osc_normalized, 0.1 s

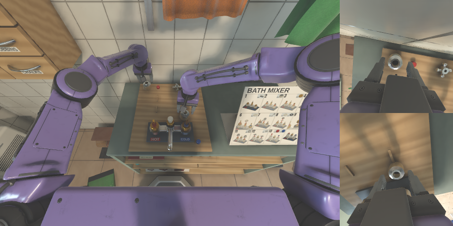R 492 -82 77, 0 0 -100, -15 -99 0, 62. L 720 148 86, 26 0 -96, 1 -100 0, 62. Base. Head 0 57. Camera 121 0 629, 54 0 -84, 0 -100 0

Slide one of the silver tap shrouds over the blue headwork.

[0.000, 0.000, 0.000, 0.000, 0.000, 0.000, -0.33, 0.000, 0.000, 0.000, 0.000, 0.000, 0.000, -0.31, 0.000, 0.000, 0.000, 0.000, 0.000]
